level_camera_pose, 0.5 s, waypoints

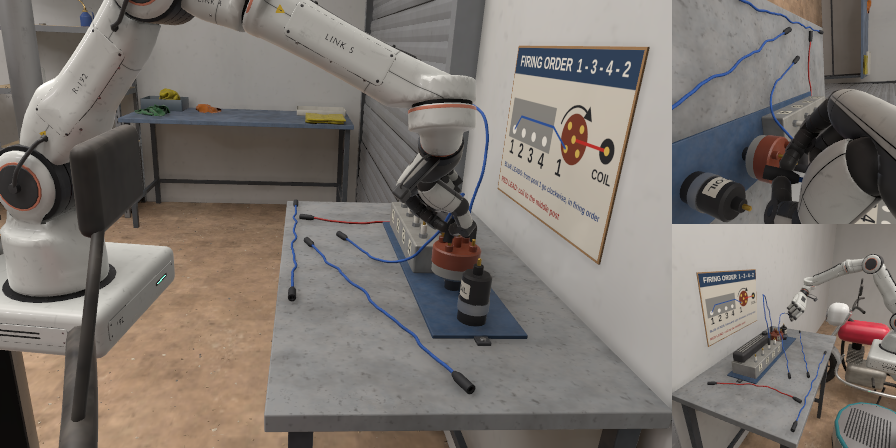R 218 300 845, 60 77 20, -48 14 87, 1, tips 25 50 155, 26 79 156, 9 64 89, -14 61 79, -31 59 72. Base. Camera 474, 1 33 94, 100 -4 0
R555575461560577520452514587001t500500500i500500500m500500500r500500500l500500500 B500500500

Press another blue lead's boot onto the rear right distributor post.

R568575481582551525474495596000t502519490i504483490l501500500
